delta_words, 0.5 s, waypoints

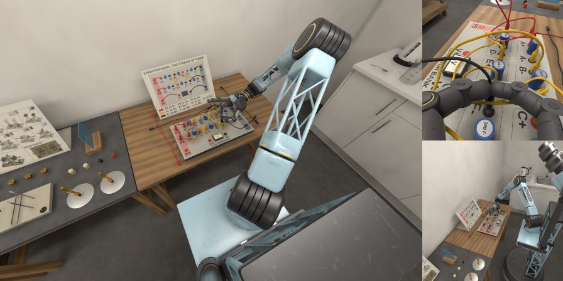R 61 705 643, -75 39 -53, -60 -6 80, 0, tips 0 -14 158, 30 126 155, 0 6 161, -30 126 156. Base. Camera 789, 0 83 56, 100 0 0

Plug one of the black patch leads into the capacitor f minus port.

R right 2 down 10 away 2 tipaway 2 tipright 2t500507495i500499501m500487492r500502498 B500500500
